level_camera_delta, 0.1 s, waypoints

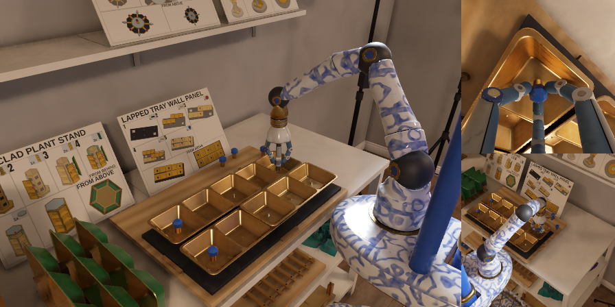R 184 732 1205, 6 100 -4, 82 -7 -57, 25, tips 0 -20 146, 18 10 146, -18 10 146. Base. Camera 810, 0 50 87, 100 -1 0

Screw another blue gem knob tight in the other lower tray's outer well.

R500504500500500500486t500510495i489494494m512493494 B500500500
